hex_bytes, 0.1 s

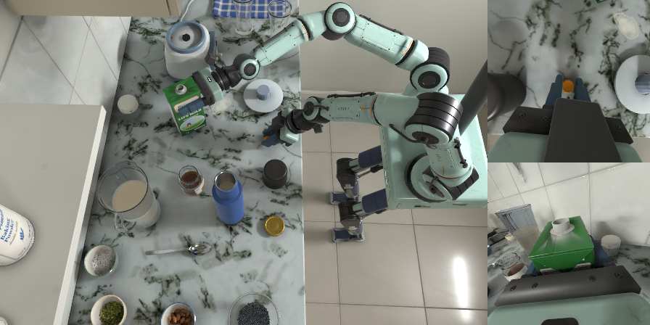R -212 945 617, -88 9 -47, -47 0 88, 63. L 48 1064 558, -57 82 7, 12 0 99, 26. Camera 1092, -2 91 41, 100 2 0

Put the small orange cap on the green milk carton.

8008008008008008006DE8458047BE800800800FFF
